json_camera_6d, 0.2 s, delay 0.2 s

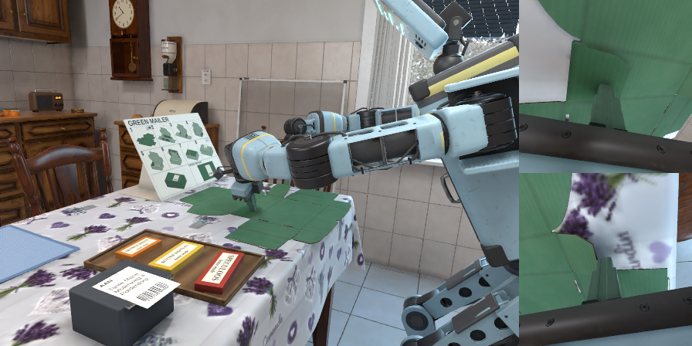R 105 34 1363, -14 99 3, 44 3 90, 0. L -21 107 1126, 16 79 59, 43 -59 68, 0. Base. Camera 394, 3 -97 -24
{"right": {"position": [0.105, 0.034, 1.363], "rotation": [-0.886, -0.140, 0.443, 0.443, 0.033, 0.896], "gripper": 0.000}, "left": {"position": [-0.021, 0.107, 1.126], "rotation": [-0.890, -0.147, 0.432, 0.428, -0.594, 0.681], "gripper": 0.000}, "base": [0.000, 0.000, 0.000]}

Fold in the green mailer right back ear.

{"right": {"position": [0.089, 0.022, 1.328], "rotation": [-0.887, -0.136, 0.441, 0.406, 0.225, 0.886], "gripper": 0.000}, "left": {"position": [-0.019, 0.115, 1.129], "rotation": [-0.890, -0.142, 0.434, 0.427, -0.595, 0.681], "gripper": 0.000}, "base": [0.000, 0.000, 0.000]}
